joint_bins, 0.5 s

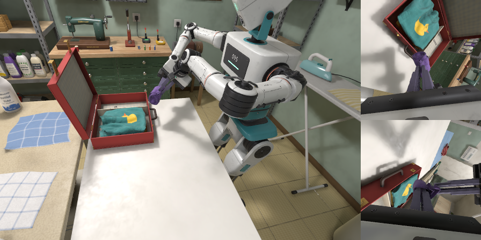R joints 90 68 -114 122 153 0 173, 486 -96 162, 51 79 -35, -11 46 88, 4. L joints 99 25 -91 112 -103 58 145, 459 -73 205, 33 -50 -80, 69 -45 57, 7. Torso joints 344. Base. Camera 618 729 681, -24 -74 -63, -96 26 7

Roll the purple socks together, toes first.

128 128 128 128 128 128 128 0 127 128 127 130 126 128 130 16 128 128 128 128
